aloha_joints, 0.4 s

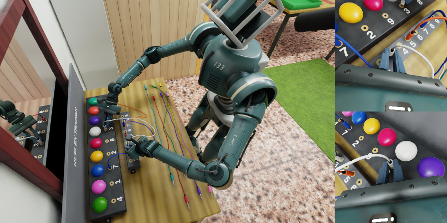R joints 61 27 -77 61 -89 35 -32, 644 -81 69, 44 58 -69, 79 -61 0, 12. L joints 60 42 -88 91 -113 26 0, 541 88 61, 45 -58 -68, -79 -61 0, 11. Torso joints 441. Base. Camera 511 611 930, -20 -61 -76, -96 29 2
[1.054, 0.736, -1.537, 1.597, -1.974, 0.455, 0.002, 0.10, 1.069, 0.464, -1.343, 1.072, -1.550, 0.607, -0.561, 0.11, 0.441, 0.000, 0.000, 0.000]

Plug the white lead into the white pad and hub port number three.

[1.065, 0.720, -1.540, 1.585, -1.969, 0.497, 0.011, 0.00, 1.042, 0.435, -1.338, 1.011, -1.530, 0.607, -0.614, 0.00, 0.440, 0.000, 0.000, 0.000]
